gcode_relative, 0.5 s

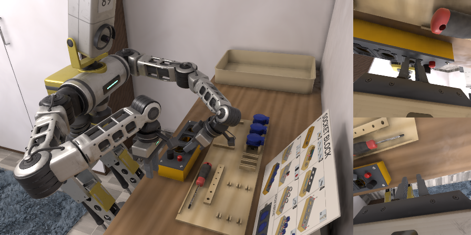R 365 -242 131, 0 0 -100, -7 -100 0, 24. L 408 -30 76, -66 4 -75, -6 -100 0, 16. Base. Camera 675 -836 707, -31 80 -51, 94 34 -4

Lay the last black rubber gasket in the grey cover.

T2 G91 G1 X0.0 Y0.0 Z0.0 A0.0 B0.0 C0.0 S40.1
